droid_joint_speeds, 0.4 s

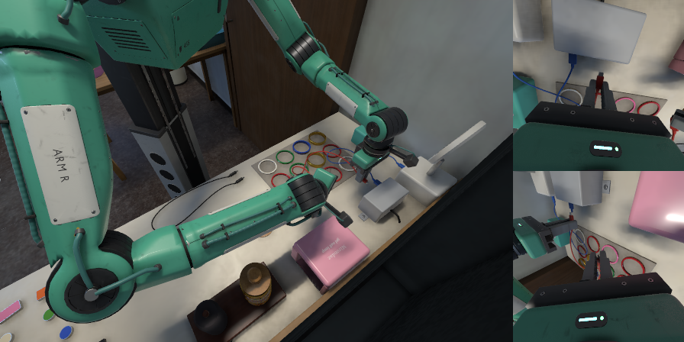R joints 20 40 -56 102 61 -40 57, 487 -87 915, 24 66 -71, -23 -67 -71, 7. L joints 35 6 -53 70 31 -88 10, 583 21 878, 1 0 -100, -58 -81 0, 11. Torso joints 872. Base. Camera 456 -505 1479, -25 58 -78, 94 34 -5

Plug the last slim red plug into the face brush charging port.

[0.00, 0.00, 0.00, 0.00, 0.00, 0.00, 0.00, 1.00, -0.03, -0.12, -0.04, -0.22, -0.05, 0.19, -0.02, 1.00, 0.000, 0.000, 0.000, 0.000]
